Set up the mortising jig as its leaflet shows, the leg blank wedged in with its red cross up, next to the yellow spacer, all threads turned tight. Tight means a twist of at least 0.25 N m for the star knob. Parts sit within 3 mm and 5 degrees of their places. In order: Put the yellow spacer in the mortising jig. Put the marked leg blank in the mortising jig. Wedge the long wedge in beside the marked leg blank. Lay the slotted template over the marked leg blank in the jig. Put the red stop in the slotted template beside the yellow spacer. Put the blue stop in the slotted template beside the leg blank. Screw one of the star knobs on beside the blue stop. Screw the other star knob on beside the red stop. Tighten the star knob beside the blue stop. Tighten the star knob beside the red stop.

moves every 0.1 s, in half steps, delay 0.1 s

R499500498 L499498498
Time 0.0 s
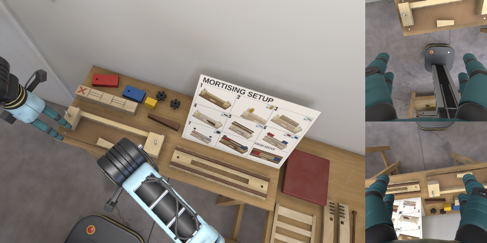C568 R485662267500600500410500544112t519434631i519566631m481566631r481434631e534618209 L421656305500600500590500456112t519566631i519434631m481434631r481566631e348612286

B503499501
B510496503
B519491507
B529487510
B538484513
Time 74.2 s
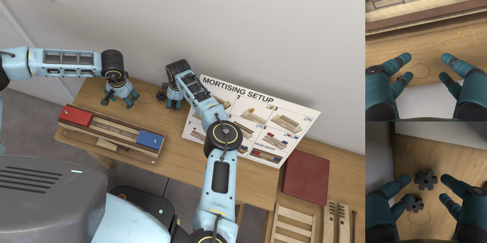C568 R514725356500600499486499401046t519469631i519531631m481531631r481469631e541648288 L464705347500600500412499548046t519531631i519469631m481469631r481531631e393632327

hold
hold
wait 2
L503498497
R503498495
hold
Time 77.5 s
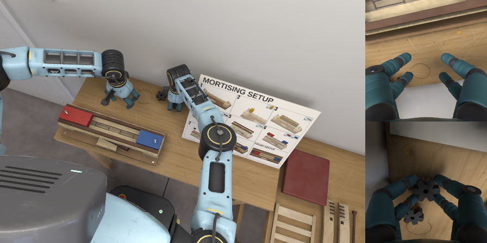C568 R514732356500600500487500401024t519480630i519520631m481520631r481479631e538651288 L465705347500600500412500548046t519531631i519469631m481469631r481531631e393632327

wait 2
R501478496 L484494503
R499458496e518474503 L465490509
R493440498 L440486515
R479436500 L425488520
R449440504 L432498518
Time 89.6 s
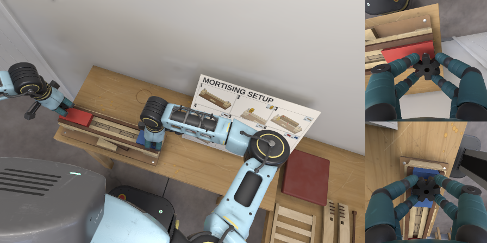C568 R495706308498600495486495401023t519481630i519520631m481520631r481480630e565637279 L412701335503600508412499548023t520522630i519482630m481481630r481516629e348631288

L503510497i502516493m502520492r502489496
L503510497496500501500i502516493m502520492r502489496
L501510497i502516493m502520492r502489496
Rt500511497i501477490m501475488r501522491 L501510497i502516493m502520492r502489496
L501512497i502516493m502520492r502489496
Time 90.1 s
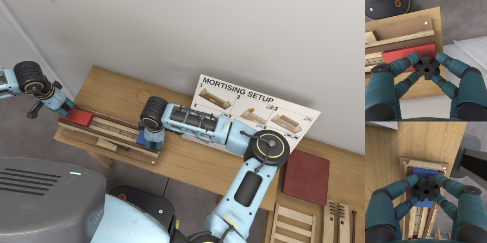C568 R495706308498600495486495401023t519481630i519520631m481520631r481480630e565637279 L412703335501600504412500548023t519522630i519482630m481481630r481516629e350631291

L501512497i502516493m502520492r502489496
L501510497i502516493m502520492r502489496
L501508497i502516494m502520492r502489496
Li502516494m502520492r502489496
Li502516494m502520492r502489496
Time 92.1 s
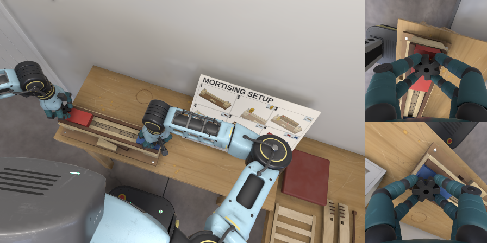C568 R495706308495600500404496473023t519480630i519519631m481520631r481480630e567640277 L412706335503600499519500598019t519521630i519486629m481480630r481515629e350631292

R501502496499642503500e504518492 L499500498500652500500i503509497m503521492r503490497e504496513
R501502496499642503500 L502500499500654500500i503509497m503521492r503490497
R501502496500642500500 L502500499500654500500i503509496m503521491r503490496
R501502496500642500500e494518500 L502500499502652499500i503509496m503521491r503490496
R501502496500642500500 L502500499502652499500i503509496m503521491r503490496
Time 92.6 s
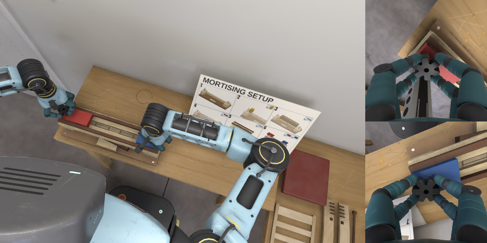C568 R495706308497600504426495567023t519480630i519520631m481520631r481480630e567644276 L412706335501600496596500529019t519521630i519486629m481480630r481515629e351631294

R501502496501642502500 L502500499500652500500i503509496m503521491r503491496
R501502496501642502500 L502500499500652500500i503509496m503521491r503491496
R501502496502642499500e488524502 L502500499500652500500i503509496m503521491r503491496e505494509
R501502496500642500500i501477490m501475488r501521492 L502500499500654500500i503509497m503521492r503490497
R501502496499642498500i501477490m501475488r501521492 L504500499500654500500i503508497m503521492r503490497
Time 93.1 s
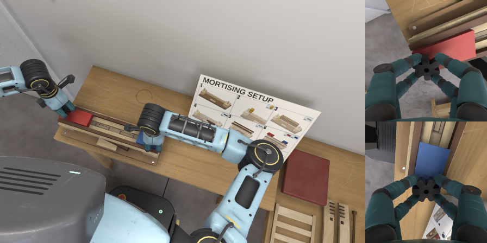C568 R495706308501600504517496599023t519480630i519520631m481520631r481480630e565648276 L412706335498600497570500429019t519521630i519486629m481480630r481515629e352631295

R501502496500642500500t500506499i501488496m501487495r501511497 L504500499500654500500t499493498i502504499m502511497r502495499
R501502497501642497500t500501500i500501500m500501500r500500499e485526499 L504500499500652500500t500499500i500500499m500500499r500500499
R501502497501634497500t500498500i500502500m500502500r500498500 L504502499500644500500t500502500i500498500m500498500r500502500
R501502497499622498500t500496500i500503500m500503500r500496500 L503502497500630500500t500504500i500496500m500496500r500504500
R501502497500574500500t500492500i500507500m500506500r500492501 L503500497t499507500i500489501m500493500r500510500
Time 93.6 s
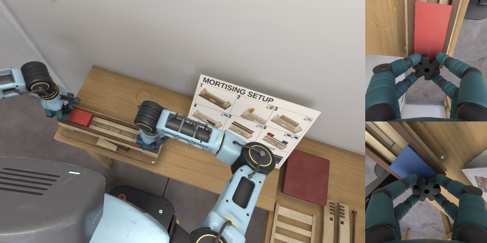C568 R495706308505600500592495539027t519479630i519522631m481523631r481479630e562654276 L412706335497600501469500405021t520522630i519485629m481478630r481516629e352630295

R502500499498504501500t500492500i500507500m500507500 L501500497502508499500t499508501i500486502m500492501r500512501
R501500497496432501500i500506500m500505500 L501498497504436499500t499504501i500488502r500512501
R501500497495382504500t499498500i500503500m500502500r500497500e507474508 L501498497503384497500i500494501m500498501r500506501
R501500497495358504500 L501498497505358496500r500502500
R501498497495348504500t500501501r500499500 L501498497504346494500r500499500
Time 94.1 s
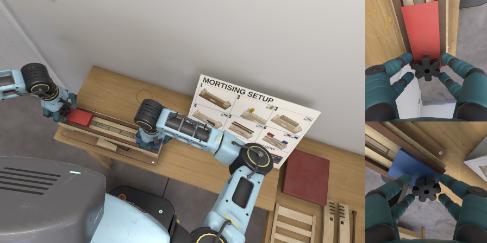C568 R495706308505600498592496540043t519470630i519529631m481530631r481472631e561654276 L412706335497600502466501406043t519530631i519471631m481470631r481530631e351631294

R501498497495346504500 L501498497503344497500
R501498497495344504500e508472506 L501498497503344495500
R501498497495344504500 L501498497503344497500r500500501
R503498497495344504500 L501498497503344497500
R501498497495344504500 L501498497503344497500
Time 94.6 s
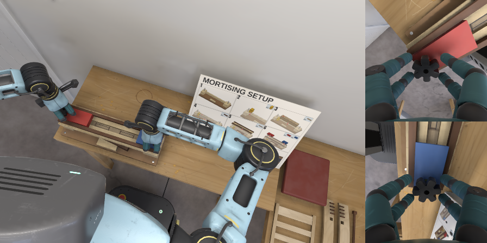C568 R495706308504600499506501600043t519471631i519530631m481530631r481471631e563648277 L412706335498600501569502427043t519530631i519471631m481471631r481530631e351631294

R502498499495344504500e504476505 L501500496503344497500
R501500497497344503500 L501498497503344497500
R503500497497344503500 L501498496503344497500
R501500497497344503500 L501498497501344497500
R501498497497344503500e502476506 L501498497501344497500e499496503
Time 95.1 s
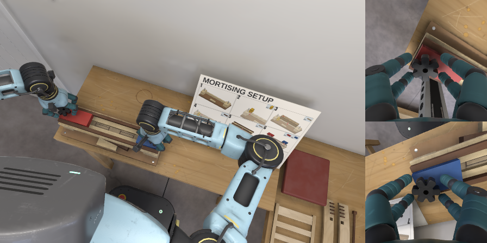C568 R495706308502600499413502550043t519471631i519530631m481530631r481471631e564644278 L412706335499600501595501530043t519530631i519471631m481471631r481530631e351631294

R501498497499344503500 L499500498501344497500
R501498497499344503500 L499498498501344497500
R501498497499344503500 L501498497501344497500
R501498497499344503500 L501498497499344498500
R501500497501344502500e499478504 L501498497499344498500
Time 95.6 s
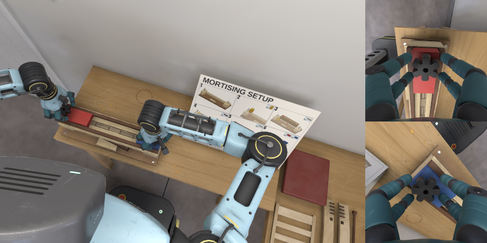C568 R495706308501600499417500444043t519471631i519530631m481530631r481471631e564640278 L412706335499600501515499599043t519530631i519471631m481471631r481530631e351631293

R501500497501344502500 L501498497499344498500
R501498497501352502500t500512500i500489500m500488500r500512500 L501498497499352498500t500488500i500512500m500512500r500488500
R501498497501366502500 L501500496500366500500
R501498497501398502500t500502499i500497500m500498500r500502500 L501498497500398500500t500499500i500502500m500503499r500497499
R503500497501440502500t500504497i500491497m500492497r500509497 L501498497500440500500t500497498i500507497m500507497r500492496
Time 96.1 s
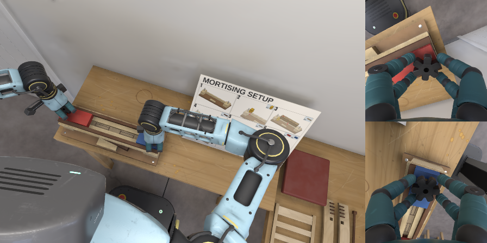C568 R495706308500600499511499401028t519479632i519523631m481522631r481477631e565636279 L412706335500600500420500560029t519522631i519477631m481478631r481523632e351632293

Rt500509496i500482494m500485494r500518493 Lt500491496i500517494m500515494r500482493
Rt500512496i500479493m500482493r500521492 Lt500489496i500519493m500517494r500480493
Rt500506499i500485495m500490497r500516495 Lt500495498i500514495m500510496r500485495
Rt500506498i500484494m500490497r500518494 Lt500497499i500514495m500509497r500485495
R501498497500506500500t500508497i500480492m500487495r500522492 L501496497500506500500t500494498i500518493m500512495r500481493
